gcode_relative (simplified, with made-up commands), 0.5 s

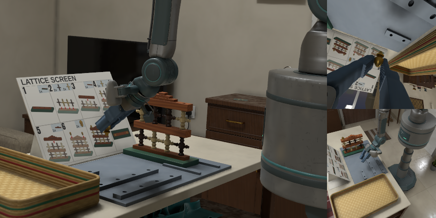R 652 31 1019, 73 1 -69, -1 100 1, 19. Base. Camera -258 1245 1329, 50 -85 -17, -86 -51 5

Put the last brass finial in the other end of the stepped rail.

G91 G1 X-41.1 Y-98.3 Z50.9 A-0.4 B-0.1 C-19.8 S0.3
